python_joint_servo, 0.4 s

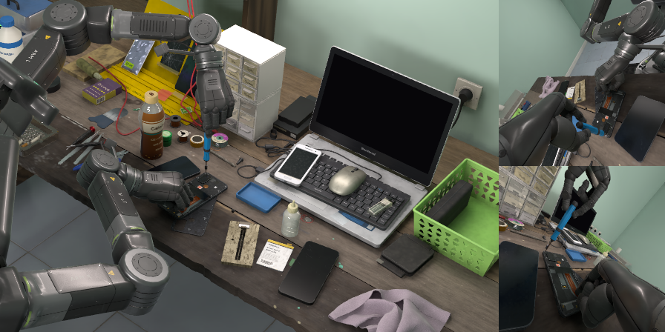R joints 84 -20 -91 88 8 -105 96, 472 230 17, 42 7 -91, 91 -2 42, 0, tips 21 44 80, 18 48 124, 6 43 74, -10 40 66, -22 38 60. L joints -45 120 62 77 139 -79 -75, 541 344 140, 4 0 -100, -9 100 -1, 3, tips 15 -33 124, 16 -58 125, 7 -45 62, -10 -43 56, -22 -42 51. Torso joints 130. Camera 329 -1141 1264, 16 76 -63, 99 -15 7
right.servo_j([1.459, -0.346, -1.582, 1.532, 0.135, -1.828, 1.682])
right.gripper.move(0.000)
right.move_thumb(0.021, 0.044, 0.080)
right.move_index(0.018, 0.048, 0.124)
right.move_middle(0.006, 0.043, 0.074)
right.move_ring(-0.010, 0.040, 0.066)
right.move_little(-0.022, 0.038, 0.060)
left.servo_j([-0.784, 2.087, 1.087, 1.350, 2.431, -1.382, -1.305])
left.gripper.move(0.003)
left.move_thumb(0.015, -0.033, 0.124)
left.move_index(0.016, -0.058, 0.125)
left.move_middle(0.007, -0.045, 0.062)
left.move_ring(-0.010, -0.043, 0.056)
left.move_little(-0.022, -0.042, 0.051)
torso.move(0.130)

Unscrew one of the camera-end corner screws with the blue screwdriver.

right.servo_j([1.459, -0.346, -1.582, 1.531, 0.135, -1.827, 1.682])
right.move_index(0.017, 0.048, 0.124)
right.move_middle(0.006, 0.044, 0.074)
right.move_little(-0.022, 0.038, 0.061)
left.servo_j([-0.790, 2.085, 1.085, 1.352, 2.431, -1.375, -1.311])
left.gripper.move(0.000)
left.move_thumb(0.017, -0.048, 0.119)
left.move_index(0.018, -0.046, 0.121)
left.move_middle(0.006, -0.045, 0.063)
left.move_ring(-0.011, -0.044, 0.055)
